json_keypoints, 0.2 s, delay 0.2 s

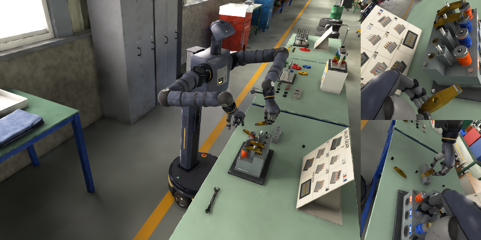R 420 -370 1089, 0 0 -100, 21 98 0, 26, tips 15 26 125, 24 68 125, 6 67 125, -10 41 66, -21 39 60. L 505 -75 1011, -1 1 -100, -78 62 2, 12, tips 15 -32 124, 24 -59 126, 7 -58 125, -10 -43 56, -22 -42 51. Base. Camera 917 -1442 1823, -53 67 -53, 77 63 3
{"right": {"points": [419.5, -370.4, 1208.8, 415.0, -393.1, 1088.9, 424.6, -347.8, 1088.8], "thumb": [15.1, 26.3, 124.5], "index": [23.6, 67.8, 125.3], "middle": [6.2, 67.4, 125.2], "ring": [-10.2, 40.6, 66.3], "little": [-21.1, 39.3, 59.6]}, "left": {"points": [506.5, -77.1, 1130.9, 493.0, -65.5, 1011.1, 518.0, -85.3, 1010.6], "thumb": [14.6, -31.6, 124.4], "index": [24.0, -59.2, 125.6], "middle": [6.6, -57.7, 125.4], "ring": [-9.8, -42.5, 56.1], "little": [-21.9, -41.7, 51.0]}, "base": [0.0, 0.0, 0.000]}

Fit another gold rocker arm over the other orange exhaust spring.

{"right": {"points": [419.7, -370.5, 1208.6, 415.1, -393.3, 1088.6, 424.7, -347.7, 1088.7], "thumb": [15.3, 26.4, 124.5], "index": [23.6, 68.0, 125.1], "middle": [6.2, 67.5, 125.2], "ring": [-10.2, 40.6, 66.0], "little": [-20.8, 39.4, 59.7]}, "left": {"points": [535.2, -155.4, 1178.4, 531.1, -145.6, 1058.4, 539.0, -164.0, 1058.3], "thumb": [16.7, -49.3, 118.6], "index": [22.0, -48.6, 121.8], "middle": [5.5, -50.1, 121.4], "ring": [-9.9, -42.4, 56.1], "little": [-21.4, -41.3, 51.8]}}
